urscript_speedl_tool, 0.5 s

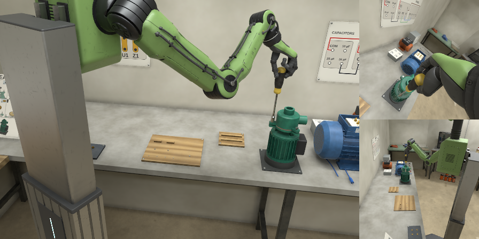R 385 382 1130, 0 100 6, 100 0 5, 19, tips 4 30 123, 25 63 125, 4 65 125, -10 43 55. Base. Camera 767, 1 46 89, 100 -2 0

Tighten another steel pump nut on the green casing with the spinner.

speedl(in_tool([0.004, 0.000, -0.004, -0.05, -0.49, -0.78]), a=5)
rq_move(153)
set_thumb([0.003, -0.032, 0.005])
set_index([0.001, 0.027, 0.003])
set_middle([0.003, 0.025, 0.003])
set_ring([0.000, -0.003, 0.008])
set_base([0.000, 0.000, 0.000])
